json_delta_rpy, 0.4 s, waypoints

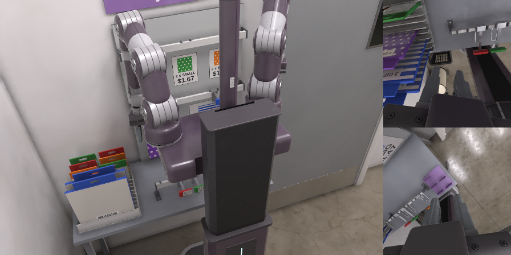R 279 -356 462, 0 0 -100, -49 -87 0, 26. L 265 239 347, -21 5 -98, -33 -94 2, 26. Base. Camera -790 313 1184, 77 -20 -61, -30 -95 -6

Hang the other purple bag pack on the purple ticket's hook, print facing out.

{"right": {"position": {"x": 0.0, "y": 0.5, "z": 0.2}, "rotation": {"roll": -0.1, "pitch": 0.0, "yaw": 0.0}}, "left": {"position": {"x": -8.4, "y": 81.9, "z": -13.6}, "rotation": {"roll": -0.8, "pitch": -0.1, "yaw": 32.4}}, "base": {"forward": -0.2, "left": -0.1, "turn_left": 0.0}}
